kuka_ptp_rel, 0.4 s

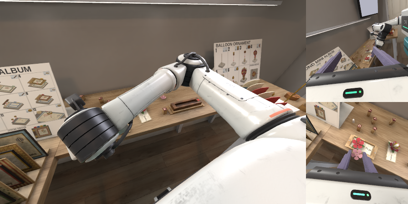R joints 92 12 -88 124 -121 99 102, 406 17 67, 57 7 -82, 13 -99 1, 44. L joints 12 44 45 111 -55 93 -46, 375 318 279, 42 -90 -7, -89 -40 -21, 128. Torso joints 200. Base. Head -29 42. Camera 143 -40 416, 65 -36 -67, -48 -88 0

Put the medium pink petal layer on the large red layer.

R: PTP_REL {A1 -0.53, A2 1.37, A3 -0.52, A4 -8.51, A5 -1.68, A6 -5.80, A7 -8.73}
R: GRIP(42.2)
